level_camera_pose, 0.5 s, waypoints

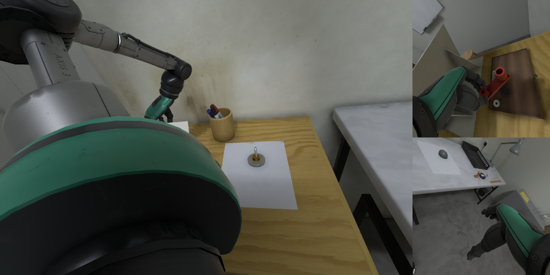R 420 196 -270, 0 100 0, 92 0 39, 96, tips 15 -12 123, 21 106 124, 4 106 125, -13 107 122, -28 104 102. L -219 343 541, -1 100 0, 95 1 32, 13, tips 14 -30 124, 25 -58 126, 6 -57 125, -10 -41 57, -21 -40 52. Base. Head 67 32. Camera 461, -12 59 80, 98 20 0
R605549183500600500592500539096t500500500i500500500m500500500r500500500l500500500 L445586385499600500595501532013t500500500i500500500m500500500r500500500l500500500 B500500500 E500500

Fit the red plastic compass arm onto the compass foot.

L471581383499600500598501481000t503477492i497512495m499511495r499499500
